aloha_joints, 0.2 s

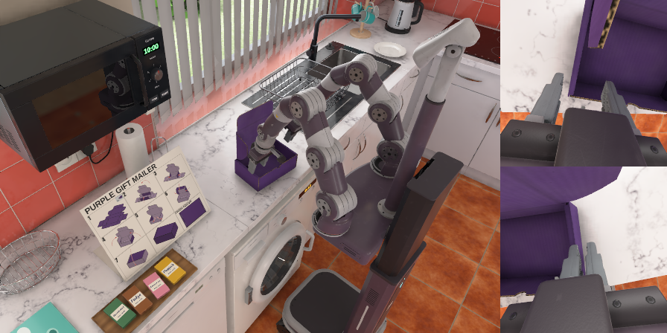R joints -11 28 3 117 -6 13 18, 490 -113 1027, 33 4 -94, -2 -100 -5, 11. L joints -10 30 -4 122 -2 18 8, 463 122 1029, 23 -3 -97, -5 -100 2, 54. Torso joints 770. Base. Camera -305 1007 2137, 49 -54 -69, -72 -69 2
[-0.170, 0.528, -0.077, 2.129, -0.027, 0.321, 0.145, 0.58, -0.185, 0.493, 0.059, 2.033, -0.103, 0.220, 0.314, 0.12, 0.770, 0.000, 0.000, 0.000]

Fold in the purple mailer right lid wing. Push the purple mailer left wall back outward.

[-0.185, 0.543, -0.040, 2.134, -0.378, 0.279, 0.494, 0.54, -0.042, 0.518, 0.038, 1.973, 0.384, 0.328, -0.283, 0.00, 0.770, 0.000, 0.000, 0.000]
